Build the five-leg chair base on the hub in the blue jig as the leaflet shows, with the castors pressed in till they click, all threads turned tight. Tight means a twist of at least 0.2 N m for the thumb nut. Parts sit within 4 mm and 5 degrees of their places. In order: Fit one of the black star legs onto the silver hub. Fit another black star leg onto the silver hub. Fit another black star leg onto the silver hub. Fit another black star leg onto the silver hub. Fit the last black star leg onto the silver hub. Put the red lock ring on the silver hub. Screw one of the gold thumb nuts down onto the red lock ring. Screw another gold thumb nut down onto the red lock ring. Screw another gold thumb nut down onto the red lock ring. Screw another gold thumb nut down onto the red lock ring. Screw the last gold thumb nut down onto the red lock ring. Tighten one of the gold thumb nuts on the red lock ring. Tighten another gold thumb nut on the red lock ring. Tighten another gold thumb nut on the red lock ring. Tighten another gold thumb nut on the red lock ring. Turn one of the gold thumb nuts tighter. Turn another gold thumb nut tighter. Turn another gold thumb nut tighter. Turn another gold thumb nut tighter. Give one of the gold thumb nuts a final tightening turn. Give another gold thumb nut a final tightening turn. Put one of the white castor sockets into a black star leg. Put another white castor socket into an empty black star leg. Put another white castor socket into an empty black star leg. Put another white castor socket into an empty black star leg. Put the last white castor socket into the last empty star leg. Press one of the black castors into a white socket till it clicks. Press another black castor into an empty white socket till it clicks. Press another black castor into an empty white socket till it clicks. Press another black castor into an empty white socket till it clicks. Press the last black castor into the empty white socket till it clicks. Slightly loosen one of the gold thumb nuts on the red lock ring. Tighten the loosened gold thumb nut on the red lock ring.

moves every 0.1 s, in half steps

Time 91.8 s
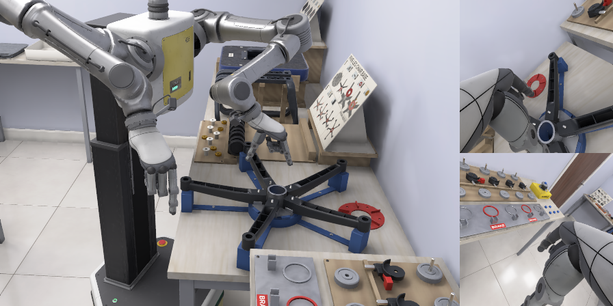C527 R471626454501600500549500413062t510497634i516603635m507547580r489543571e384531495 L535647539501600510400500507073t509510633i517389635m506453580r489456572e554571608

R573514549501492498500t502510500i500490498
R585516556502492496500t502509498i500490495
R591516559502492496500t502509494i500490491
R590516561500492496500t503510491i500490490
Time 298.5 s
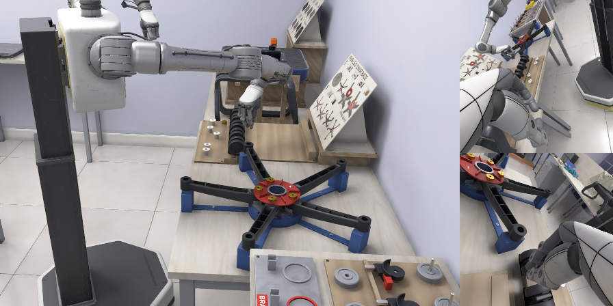C527 R528669648500600501446501416000t517544634i525555635m507553635r489545565e516591596 L411625779500600500447500585004t517464622i519434624m507453580r489457571e335552752

R534496393497408501500e521438436 Le509498505
R534498393497410501500
R534498393498410499500
R534496393498408499500
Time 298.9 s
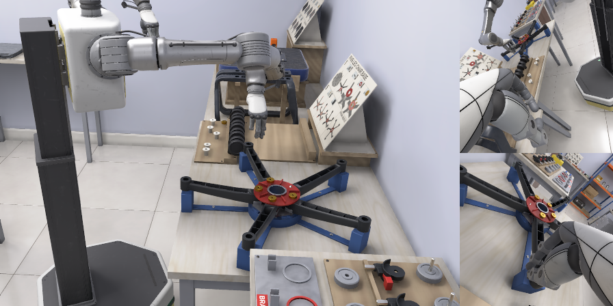C527 R535669626500600501511501401000t517544634i525555635m507553635r489545565e521578578 L411625779500600500447500585004t517464622i519434624m507453580r489457571e335552752

R531496394498410499500
R533496395498410499500e495454385
R534498393498410499500e485460373
R533496395498412499500
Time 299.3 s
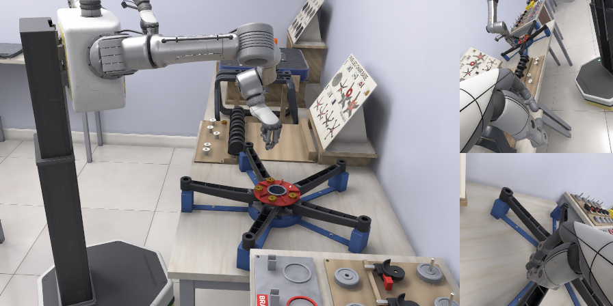C527 R543669604500600500571501430000t517544634i525555635m507553635r489545565e520567552 L411625779500600500447500585004t517464622i519434624m507453580r489457571e335552752

R533496395498410499500
R533498395501410498500
R531498394501410498500
R531498394500412500500e425474374
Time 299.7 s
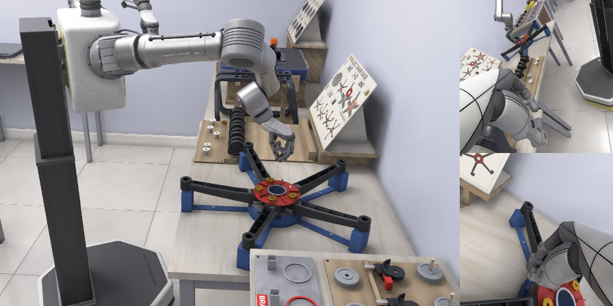C527 R550669582500600499599500489000t517544634i525555635m507553635r489545565e509560522 L411625779500600500447500585004t517464622i519434624m507453580r489457571e335552752

R530502396500414500500e430476402
R528514412503426499500e450492434
R523528433503444499500e477506467
R518532460503468499500e497518489
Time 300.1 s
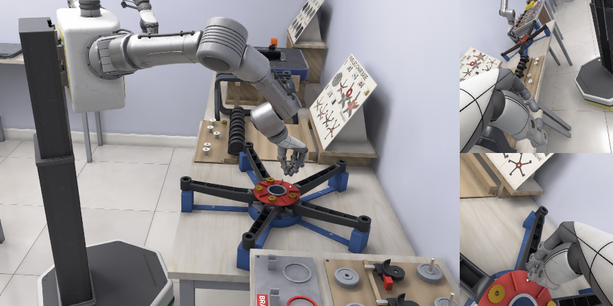C527 R555672564500600499590501543000t517544634i525555635m507553635r489545565e498558507 L411625779500600500447500585004t517464622i519434624m507453580r489457571e335552752

R510530482e505522498
R501518494503498499500e504514500
hold
hold
